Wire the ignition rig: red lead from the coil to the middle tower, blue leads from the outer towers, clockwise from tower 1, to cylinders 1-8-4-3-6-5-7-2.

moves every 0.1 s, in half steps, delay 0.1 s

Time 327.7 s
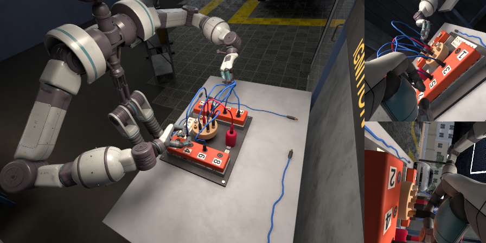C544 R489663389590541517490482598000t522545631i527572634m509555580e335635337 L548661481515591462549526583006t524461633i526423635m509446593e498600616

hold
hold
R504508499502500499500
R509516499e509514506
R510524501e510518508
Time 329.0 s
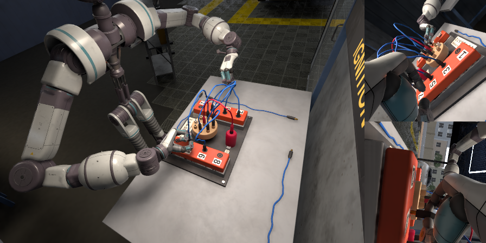C544 R491671389590540517490481598000t522545631i527573634m509555580e336642341 L548661481515591462549526583006t524461633i526423635m509446593e498600616

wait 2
R500504500501500502500
R502508499
R501510497503500501500
R501512497
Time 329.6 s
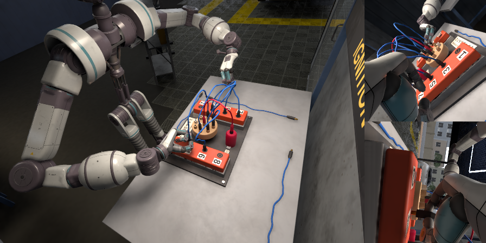C544 R491672389590540517490480598000t522545631i527573634m509555580e336642341 L548661481515591462549527583006t524461633i526423635m509446593e498600616

R501516497503500501500
R502518496503500501500
R502518496
R501520497
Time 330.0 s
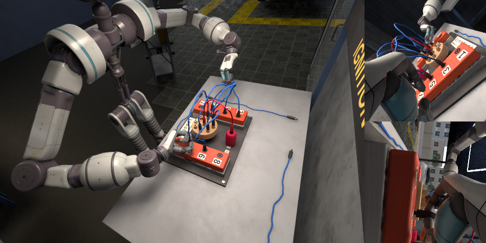C544 R491673389590540518490478597000t521546631i527573634m509555580e336643342 L548661481515591462549527583006t524461633i526423635m509446593e498600616

R501522497
R502526496
R501528494
R501528494
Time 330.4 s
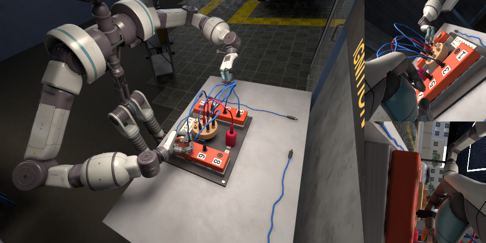C544 R491674389590541518491478597000t519548629i527574635m509555580e336644343 L548661481515591462549527583006t524461633i526423635m509446593e498600616

R501526494t509523489i506472482m500500499
hold
hold
R498516494t511523488i507471480
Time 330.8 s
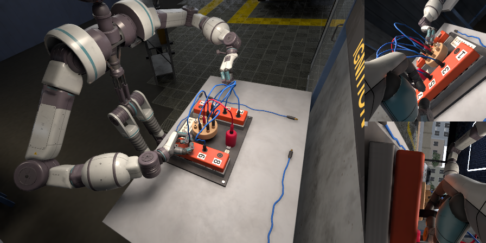C544 R491676389589541518491478597000t518549628i527574635m509556579e337645343 L548661481515591462548527583006t524461633i526423635m509446593e498600616

R498514494
R499504496
R499496496e497496499
R498494497e497496499
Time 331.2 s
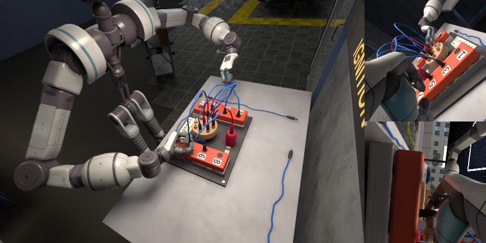C544 R491675389589541518491478597000t518549628i527574635m509556579e337645343 L548661481515591462549527583006t524461633i526423635m509446593e498600616

R498496497e497498502
Re497500502
hold
R500500500500500500500
